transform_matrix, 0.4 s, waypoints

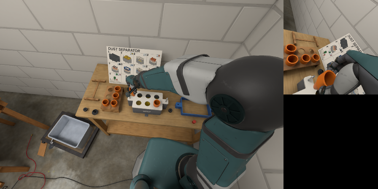R 359 390 239, 0 1 -100, 63 77 1, 38, tips 16 20 125, 21 72 125, 4 74 125. Base. Head 21 58. Camera 4 197 826, 49 19 -85, 35 -94 0
matrix: -0.773 0.634 0.004 0.359 0.634 0.773 0.008 0.390 0.002 0.009 -1.000 0.239; gripper: 0.038; thumb: 0.016 0.020 0.125; index: 0.021 0.072 0.125; middle: 0.004 0.074 0.125
base: 0.000 0.000 0.000
head: 0.360 1.017

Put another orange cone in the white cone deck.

matrix: -0.673 0.739 0.003 0.370 0.739 0.673 -0.005 0.303 -0.005 -0.001 -1.000 0.192; gripper: 0.024; thumb: 0.017 0.034 0.122; index: 0.020 0.063 0.123; middle: 0.004 0.068 0.124
